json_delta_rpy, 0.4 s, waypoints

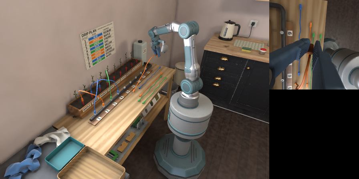R 342 -372 258, -20 -23 -95, -87 49 6, 12. Base. Camera 170 1177 1001, 21 -78 -60, -97 -25 -1

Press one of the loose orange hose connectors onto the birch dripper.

{"arm": {"position": {"x": 47.2, "y": 125.8, "z": 60.1}, "rotation": {"roll": 20.1, "pitch": -11.0, "yaw": -4.6}, "grip": 0.00}}
